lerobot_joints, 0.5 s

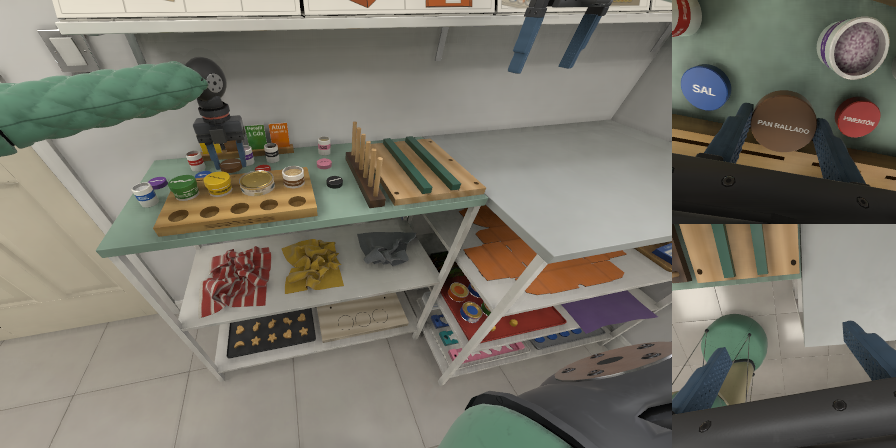R joints 16 119 5 115 124 -96 25, 505 -542 309, 0 0 -100, 0 -100 0, 110. L joints 99 26 -94 88 98 -89 53, 850 27 43, 0 0 -100, -14 -99 0, 59. Torso joints 482. Base. Camera 139 -32 398, 70 -25 -67, -34 -94 0
{"right_j1.pos": 16.1, "right_j2.pos": 118.6, "right_j3.pos": 4.8, "right_j4.pos": 115.3, "right_j5.pos": 124.5, "right_j6.pos": -96.5, "right_j7.pos": 24.5, "right_grip.pos": 100, "left_j1.pos": 98.7, "left_j2.pos": 26.3, "left_j3.pos": -94.4, "left_j4.pos": 87.5, "left_j5.pos": 97.5, "left_j6.pos": -89.4, "left_j7.pos": 52.9, "left_grip.pos": 54, "t1.pos": 481.8, "forward.pos": 0.0, "left.pos": 0.0, "turn_left.pos": 0.0}

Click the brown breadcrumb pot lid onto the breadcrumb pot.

{"right_j1.pos": 16.0, "right_j2.pos": 118.7, "right_j3.pos": 5.0, "right_j4.pos": 115.2, "right_j5.pos": 124.5, "right_j6.pos": -96.5, "right_j7.pos": 24.5, "right_grip.pos": 100, "left_j1.pos": 101.2, "left_j2.pos": 23.6, "left_j3.pos": -92.4, "left_j4.pos": 95.5, "left_j5.pos": 100.1, "left_j6.pos": -90.8, "left_j7.pos": 63.8, "left_grip.pos": 46, "t1.pos": 480.8, "forward.pos": -0.1, "left.pos": -0.2, "turn_left.pos": 0.0}
